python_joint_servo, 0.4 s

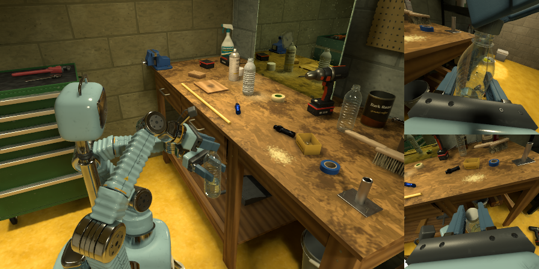R joints -5 -2 59 82 -50 72 -137, 386 -9 999, 85 23 -48, 26 -97 0, 30. L joints 48 -45 52 121 92 53 95, 398 -22 889, 67 -72 -18, -73 -68 0, 59. Torso joints 157. Camera 269 -759 1469, 9 86 -50, 99 -11 -1
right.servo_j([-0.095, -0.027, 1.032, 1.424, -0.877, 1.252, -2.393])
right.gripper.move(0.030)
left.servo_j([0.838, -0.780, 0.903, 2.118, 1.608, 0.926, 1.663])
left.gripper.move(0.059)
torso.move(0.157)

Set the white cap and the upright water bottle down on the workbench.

right.servo_j([-0.130, 0.029, 1.066, 1.343, -0.939, 1.331, -2.397])
right.gripper.move(0.024)
left.servo_j([0.837, -0.780, 0.902, 2.119, 1.610, 0.926, 1.660])
left.gripper.move(0.058)
